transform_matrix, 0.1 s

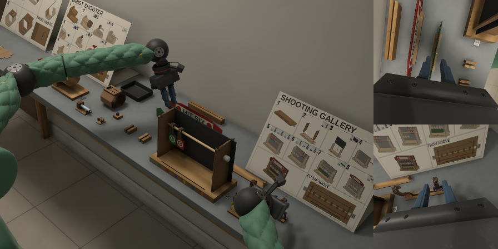R 801 -404 90, 83 -4 -56, -5 -100 0, 32. L 973 187 103, -2 -37 -93, -100 5 0, 24. Base. Camera -215 -821 1124, 64 50 -58, 64 -77 4
right matrix: 0.558 -0.053 0.828 0.801 -0.028 -0.999 -0.045 -0.404 0.829 0.002 -0.559 0.090; gripper: 0.032
left matrix: -0.050 -0.999 -0.018 0.973 -0.927 0.054 -0.372 0.187 0.372 -0.002 -0.928 0.103; gripper: 0.024
base: 0.000 0.000 0.000

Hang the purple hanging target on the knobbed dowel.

right matrix: 0.558 -0.053 0.828 0.810 -0.029 -0.999 -0.045 -0.405 0.829 0.002 -0.559 0.084
left matrix: -0.050 -0.999 -0.018 0.973 -0.927 0.053 -0.372 0.187 0.373 -0.002 -0.928 0.103
